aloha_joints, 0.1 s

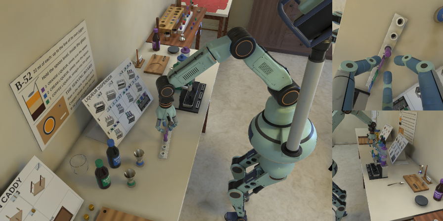R joints -25 33 87 -4 54 27, 492 237 124, -1 0 -100, 100 0 -1, 29, tips 0 -23 147, 19 11 146, -20 11 147. Torso joints 288. Base. Camera 242 1126 1094, 20 -71 -68, -96 -27 0
[-0.445, 0.576, 1.519, -0.065, 0.944, 0.478, 0.20, 0.000, -0.023, 0.147, 0.019, 0.011, 0.146, -0.020, 0.011, 0.147, 0.288, 0.000, 0.000, 0.000]

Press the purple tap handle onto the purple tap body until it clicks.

[-0.442, 0.585, 1.523, -0.064, 0.930, 0.475, 0.21, 0.000, -0.023, 0.147, 0.020, 0.011, 0.146, -0.020, 0.012, 0.147, 0.288, 0.000, 0.000, 0.000]
